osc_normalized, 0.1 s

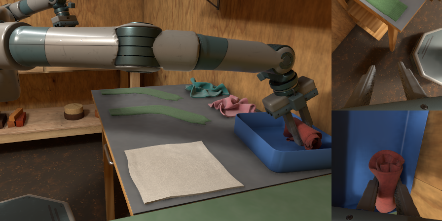R 794 -712 860, 48 -17 -86, 81 -29 51, 29. L 422 334 971, 19 -28 -94, -82 -57 0, 48. Base. Camera 76 -1135 1203, 48 80 -35, 86 -51 3

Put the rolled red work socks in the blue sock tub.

[0.004, -0.004, -0.038, -0.006, 0.001, -0.009, 0.55, 0.000, 0.000, 0.000, 0.000, 0.000, 0.000, 0.25, 0.000, 0.000, 0.000]
